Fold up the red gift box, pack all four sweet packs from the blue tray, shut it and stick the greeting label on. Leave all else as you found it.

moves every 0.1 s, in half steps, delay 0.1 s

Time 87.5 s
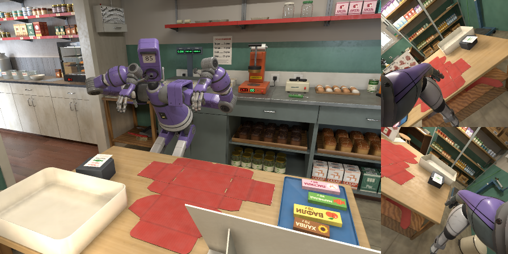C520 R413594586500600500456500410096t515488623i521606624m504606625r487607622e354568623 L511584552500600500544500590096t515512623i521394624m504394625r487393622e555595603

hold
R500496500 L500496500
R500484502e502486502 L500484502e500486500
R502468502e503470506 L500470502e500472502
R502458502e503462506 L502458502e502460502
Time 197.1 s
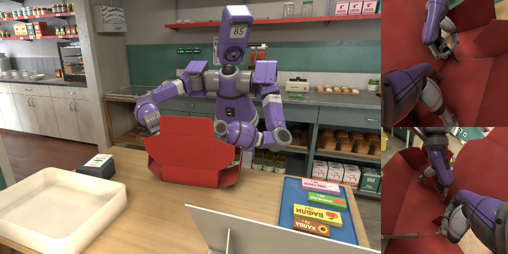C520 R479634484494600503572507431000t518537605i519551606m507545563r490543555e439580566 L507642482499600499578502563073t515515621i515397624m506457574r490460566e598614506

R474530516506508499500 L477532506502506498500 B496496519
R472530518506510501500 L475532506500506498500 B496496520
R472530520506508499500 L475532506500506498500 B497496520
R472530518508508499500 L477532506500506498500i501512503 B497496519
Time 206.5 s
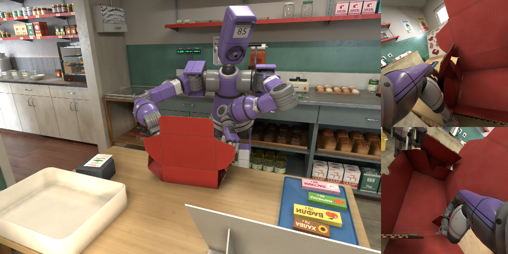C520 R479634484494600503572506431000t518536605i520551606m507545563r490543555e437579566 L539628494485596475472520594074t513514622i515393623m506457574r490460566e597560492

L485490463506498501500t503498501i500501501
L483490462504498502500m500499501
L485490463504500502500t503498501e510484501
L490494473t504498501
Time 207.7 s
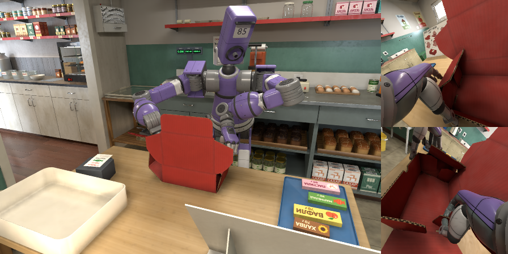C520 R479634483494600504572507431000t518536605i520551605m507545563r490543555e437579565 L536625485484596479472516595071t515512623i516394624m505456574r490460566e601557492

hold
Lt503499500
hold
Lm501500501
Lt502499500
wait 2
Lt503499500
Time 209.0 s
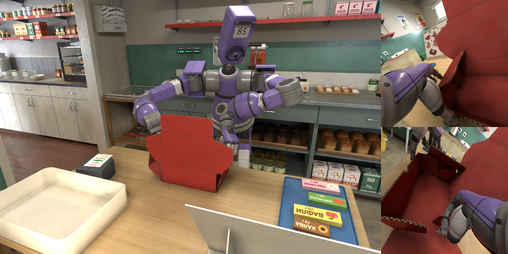C520 R479634483494600504572507431000t518536605i520551605m507545563r490543555e437579565 L536625485484596479471516594070t517510623i516394624m506457575r490460566e600557492

Lt501498500
Lt501498500
Lt501499500
hold
Lt501499500m501500500
hold
hold
Lt501499501
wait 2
Lt501498500
Lm499500500
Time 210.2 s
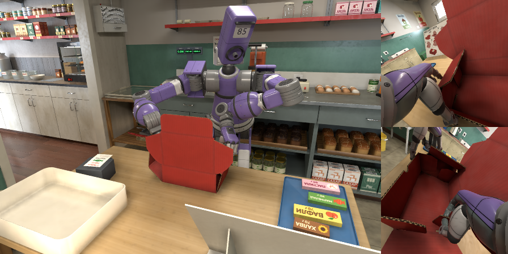C520 R479634483494600504572507431000t518536605i520551605m507545563r490543555e437579565 L536625485484596479471516594069t515509622i516394624m506457574r490460566e600557492

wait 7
Lm501499501
hold
hold
Lm500500501
hold
hold
hold
hold
Lt502499500m499500501
hold
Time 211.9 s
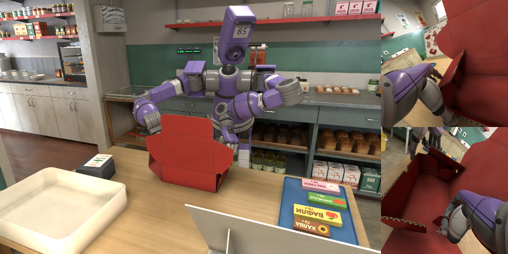C520 R479634483494600504572507431000t518536605i520551605m507545563r490543555e437579565 L536625485484596479471516594068t515508622i515394623m506456574r490460566e600557492

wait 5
Lm501500500
hold
Lt503500500
hold
Lm500501500
hold
Lt502499501
R497532508 Lm499500500
R497534508
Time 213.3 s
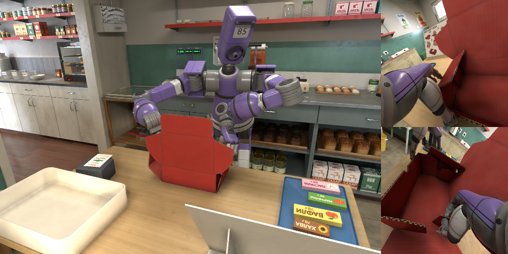C520 R479634483494600504572507431000t518536605i520551605m507545563r490543555e437579565 L536625485484596479471516594069t516510622i515394623m506457574r490460566e600557492

R497536508
hold
R499536508
Lm500499500
hold
Lm501499501
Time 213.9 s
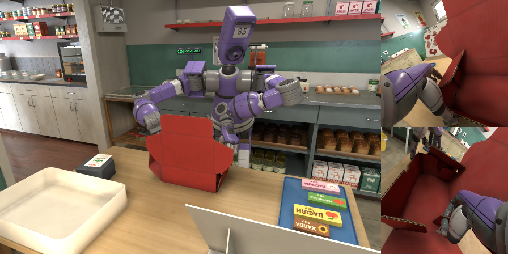C520 R479634483494600504572507431000t518536605i520550605m507545562r490543555e437579565 L536625485484596479471516594069t516509623i515394623m506456574r490460566e600557492

hold
R497536508
L498502496i500501500m500500501
hold
hold
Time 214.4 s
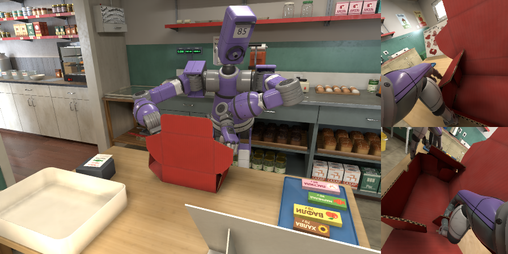C520 R479635483494600504572507431000t518536605i520550604m507545562r490543555e437579565 L536625485484596479471516594069t516509623i515394623m507456574r490460566e601557492

hold
R499536508 L504502498496512498500
L512500499494522497500
L516500495494526497500
L513500489494526499500i500501500m500500499e542482504
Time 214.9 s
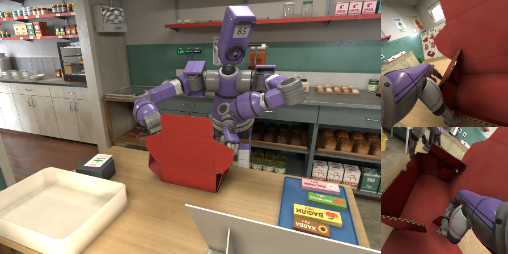C520 R479635483494600503572507431000t518536605i520550604m507545562r490543555e437579565 L538625485483596478481519596069t518509623i515394623m507456575r490460566e606555493

L508500481498522500500i500502501
L502500474500518500500i500503501
L496500474502510500500i501505501
L493502471502500500500t500498500i501505501
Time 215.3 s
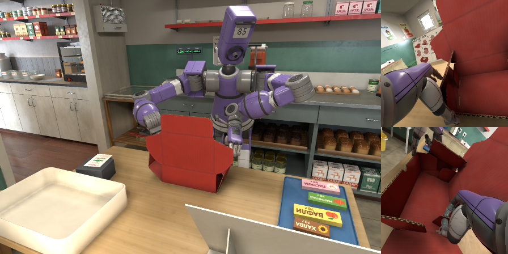C520 R479635483494600503572507431000t518536605i520550604m507545562r490543555e437579565 L539625482480596479496521598068t518510623i515397624m507456574r490460566e613553494

L488502473502490500500i501504501
R497538508 L488504477502484500500t499498500i501504501
L489502483i501504501
Li501504501
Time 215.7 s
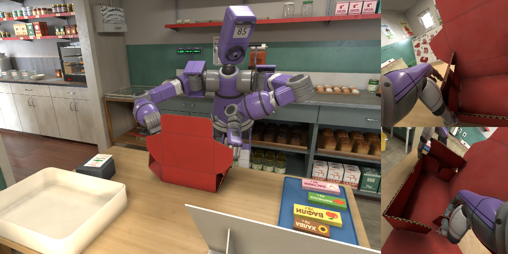C520 R479635483494600503572507431000t518535605i520550604m507545562r490543555e437579565 L538625477481596479490520598065t515509622i515402625m507456574r490460566e610553493

L496504496500498500500i501504501
Li501504501e494498499
Ri504484491 Lt503498500i501504501
hold
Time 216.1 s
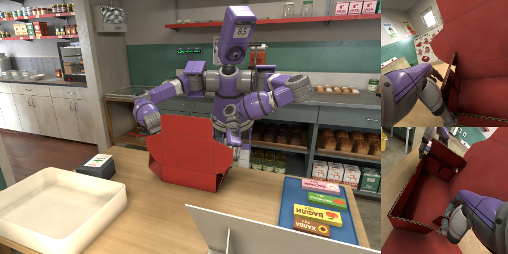C520 R479635483494600503572507431000t518535605i520550604m507546562r490543555e437579565 L538625477481596478489520597064t515510622i516405626m507456574r490460566e610553493

Lt503498501
Lt503498501i500503501
hold
hold
hold
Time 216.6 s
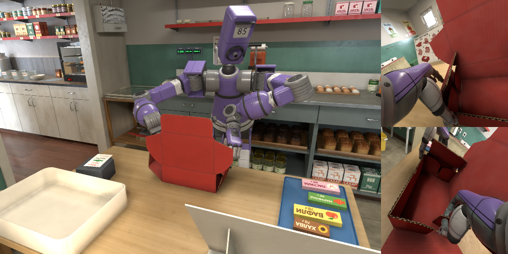C520 R479635483494600503572507431000t518535605i520550604m507546562r490543555e437579565 L538625477481596478489520597063t516509623i515407627m507456574r490460566e610553493

Li500501500
Lt503499500i501500500
Li500499500
hold
Li500499500
hold
Li501498499
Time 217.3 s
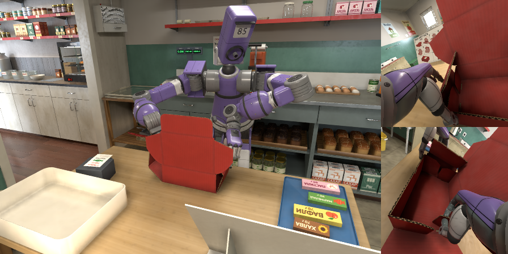C520 R479635483494600503572507431000t518535605i520550604m507546562r490543555e437579565 L538625477481596478489520597064t516510622i515405626m507456574r490460566e610553493

hold
Li501498499
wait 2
Li500501501
Li500502501
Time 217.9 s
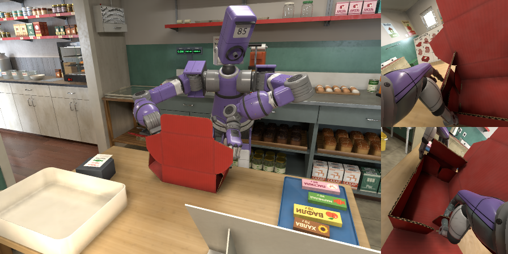C520 R479635483494600503572507431000t518535605i520550604m507546562r490543555e437579565 L538625477481596478489520597065t516510622i516403626m507456574r490460566e610553493

hold
hold
Li500502500
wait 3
Li500502501
hold
Li500503501
hold
Li501502500
Li501501500
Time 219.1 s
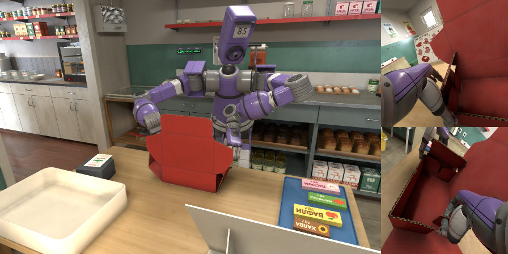C520 R479635483494600503572507431000t518535605i520550604m507546562r490543555e437579565 L538625477481596478489520597064t516510622i515405626m507456574r490460566e610553493

Li501500500
hold
Li501500500
hold
L496500498496492498500
L494498501489482493500
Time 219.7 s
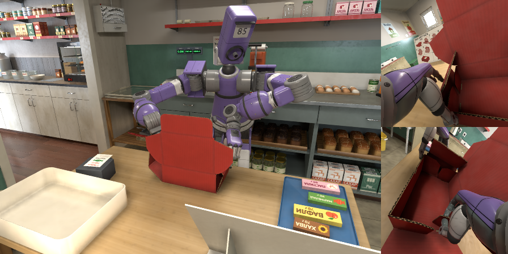C520 R479635483494600503572507431000t518535605i520550604m507546562r490543555e437579565 L538625477482596477487521597064t516510622i516404626m507456574r490460566e608553493

L492494503481474488500
L489492505479470486500i499500500e416512498
L489490507475474486500i499493499e415512502
L489488509469484487500i499491498e425514505
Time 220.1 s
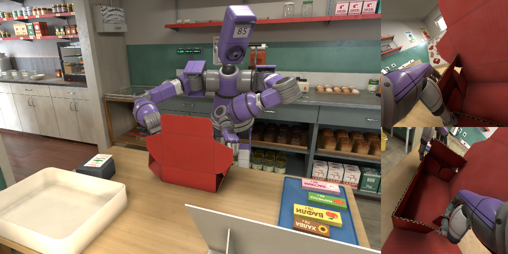C520 R479635483494600503572507431000t518535605i520550604m507546561r490543555e437579565 L537622478496592461473537589066t515509622i516402626m507456574r490460566e593555493

L489492507475500492500e451506506
L486500499492518497500i500497499m499501500e494488501
L485506491508530501500e528478499
L485510489516532503500e549474496
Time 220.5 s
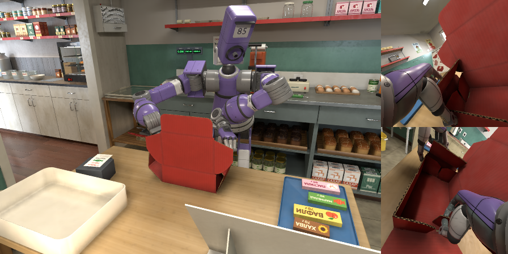C520 R479635483494600503572507431000t518535605i520550604m507546561r490543555e437579565 L535621479495589454484544588068t514509622i515395624m506457574r490460566e591554493

L485512489520532504500m500500501e552476499
L485512487524530502500e554478501
L485514485528526501500e550482503
L488516483532520501500e546482502
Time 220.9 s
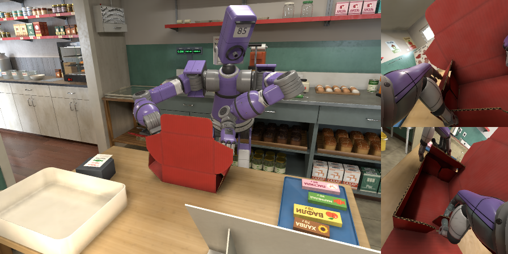C520 R479635483494600503572507431000t518535605i520550604m507546561r490543555e437579565 L532624477486595472503529596070t516510622i515393623m506457575r490460566e602549493

L489514485526514500500e532490503
hold
L495506493506502501500i501502501
hold
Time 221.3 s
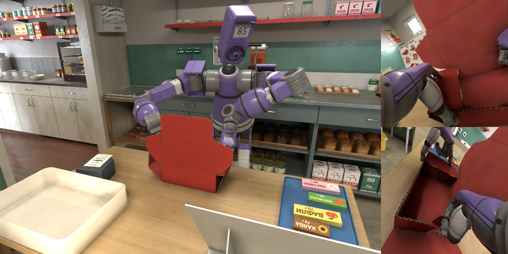C520 R479635483494600503572507431000t518535605i520550604m507546561r490543555e437579565 L531625476484597483510518598070t516510622i514393623m506457575r490460566e606547494

Li502503501m500500499
hold
Li502504502
Li502504502
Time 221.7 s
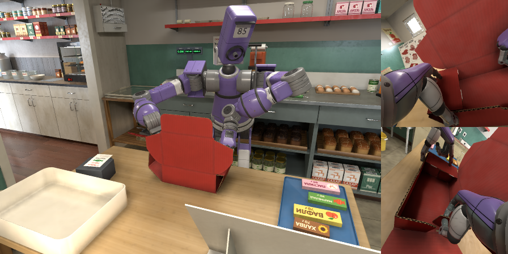C520 R479635483494600504572507431000t518535605i520550604m507546561r490543555e437579565 L531625476484597484510518598071t516510622i515392623m506457574r490460566e606547494

Li502505502
hold
Li502505502
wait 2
Li502505502
Li502505502
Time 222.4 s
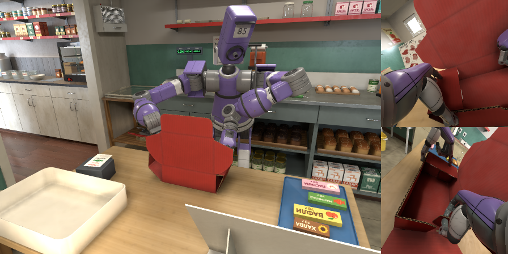C520 R479635483494600504572507431000t518535605i520550604m507546561r490543555e437579565 L532625476484597483510519598070t516510622i516394624m506457574r490460566e606547494

L496508498
Li501505502
hold
Li501506502
Lt502494502i501509503
Lt502496501i501508503
hold
L496510498i501508503
hold
L496510498
hold
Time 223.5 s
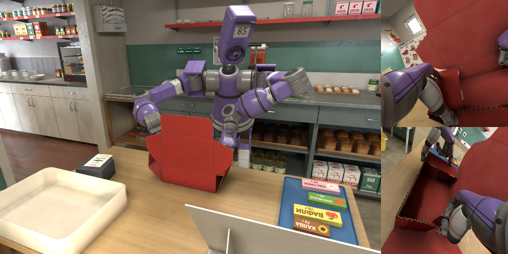C520 R479635483494600503572507431000t518535605i520550604m507546561r490543555e437579565 L531625476484597483510519598069t516511622i515396624m506457574r490460566e606547494

Li501509503
hold
hold
Li501509503
Lt501496501
hold
Li501509503
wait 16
Li500509502
hold
Lt501495501
hold
Li501507502
hold
Li501506502
hold
hold
Li501507502
hold
hold
Li501506502
Li501505501
hold
Li501504501
hold
Li501503501
hold
Li501502500
Li501501500
Li501501500
Li501500500
L496512496
hold
L496510496i501500500
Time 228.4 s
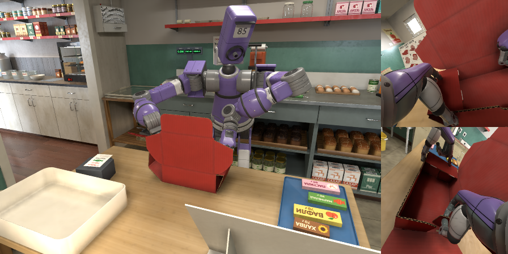C520 R479635483494600503572507431000t518535605i520550604m507546561r490543555e437579565 L531625476484597483510519598069t515510623i515395624m506457574r490460566e606547494

R499538508
Li501499499
Lt502496501
hold
Li501498499
hold
Li502497499
hold
L497514494
L497516494
L497518494
Li502498499
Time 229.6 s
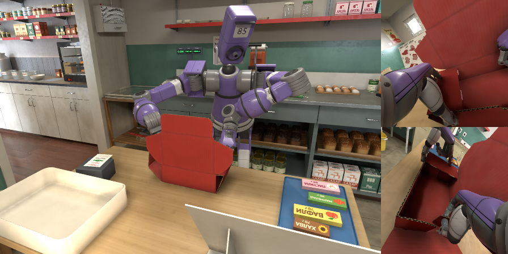C520 R479635483494600503572507431000t517535605i520550604m507546561r490543555e437579565 L531625476483597483510519598070t515510623i515394623m506457574r490460566e606548493

L497518494
R499540508
L497520494t503496501
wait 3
R497534508506494501500t502514493i502489494m500500501 L497520494
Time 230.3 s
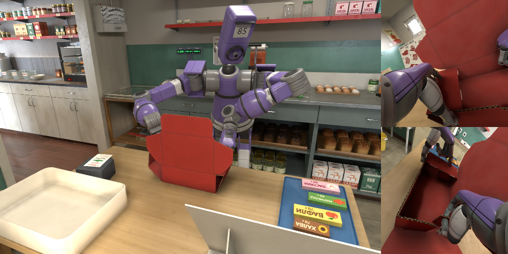C520 R479635483494600503572507431000t517535605i520550604m507546561r490543555e437579565 L531625476483597482510520598071t515511622i515393623m506457574r490460566e606548493

R497528510508490501500t500503499i500497499
R497522510506490501500t500499500i500501500
R497516508504490500500t500498500m500500501
R495508508504490500500t500497501i500502500 Li501500500
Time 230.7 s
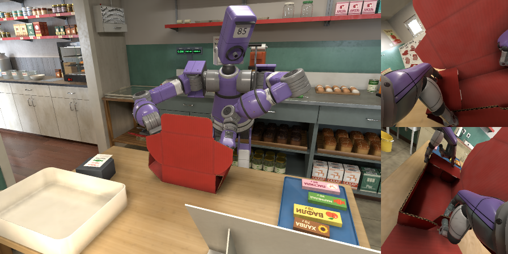C520 R478635484493600505576509436000t517535605i520551604m506546560r490543555e438579564 L531625475483597482510520598071t515511622i516392623m506457574r490460566e606548493

R495502506504490500500t500497500i499503500
R496496502502490500500t500493501i498510501m500500503r500499503 L498520498
R498492500502490498500t500487500i498516502m500498506r500499505 Li501502500
R498488500502492500500t498483501i497520502m500498508r500499505
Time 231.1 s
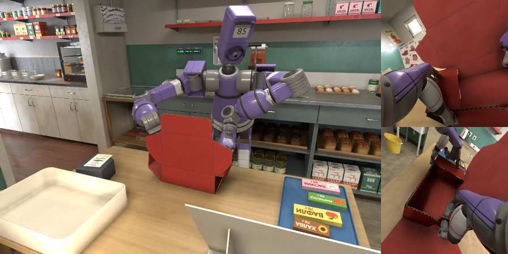C520 R477634486492599507581510442009t517528606i519558605m507546563r490542557e438579564 L530626475483597482510520597072t516510623i516390622m506457574r490460566e606548493

R498484502500492500500t498485507i497519506m500498509r500499506 L500520500i500505502
R498472504500494498500t498487514i498514510m500499507r500499505 Li500506502
R497458508498498496500t499494509r500499504 L500522500
R497442512497500494500t499498503i500506506r500499502 Li499507502
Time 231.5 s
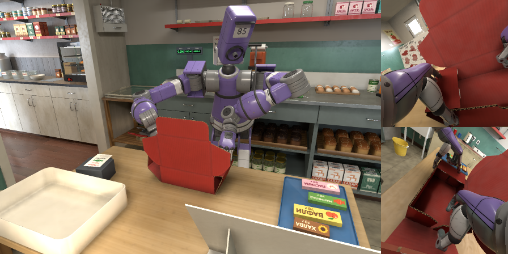C520 R477629487493600506584509446038t515509617i515581614m507543573r490541564e437577564 L530626475483597482510520597072t517510623i516390622m506457574r490460566e605549493

R497432514497500492500t500500499 Li499508503
R499438512497500492500
R499450510497500494500 Li500509503
R498472504 Li500510503
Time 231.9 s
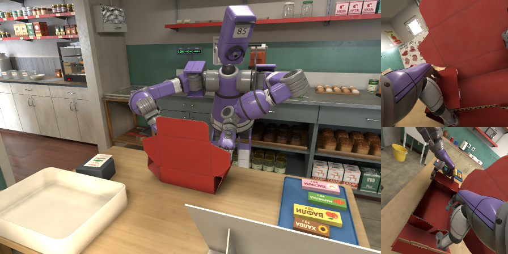C520 R477615490498600503584503446041t515509617i515586618m507543574r490540566e434573569 L530626475483597481510521597072t516511622i515390622m506457574r490460566e605549493

R498492498 Lt501496501i500511504
L502524500i500511503
Li500511503
L502524502i500512504
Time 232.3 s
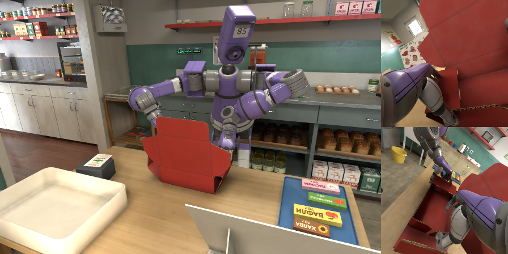C520 R477612490499600502584502446041t515508617i515586618m507543574r490540566e434573569 L530626474483597481510521597072t516511622i515391622m506457574r490460566e605549493

hold
Rt500498502i500503502m499500504r500500501
Rt502492506i502510506m499503521r500498513 Li500513504
R500502498t499485506i504515506m498524542r498510539
Rt500484504i505512504m498555544r497547553
Rt500489500i504509500m499552527r496564539 Lt500495501i500513504
